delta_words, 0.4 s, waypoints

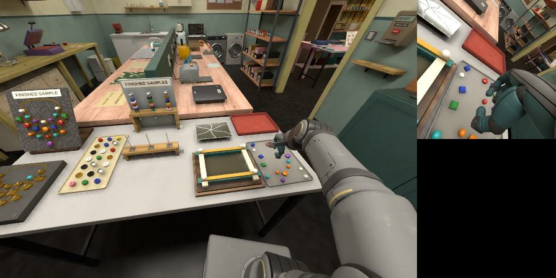R 264 412 371, -1 100 0, 19 0 98, 13, tips 15 21 90, 14 58 92, 5 37 62. Base. Head 8 42. Camera 528, 0 68 74, 100 0 0

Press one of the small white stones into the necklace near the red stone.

R right 0 tipaway 0 open 1i500500500m500500500 B496471476
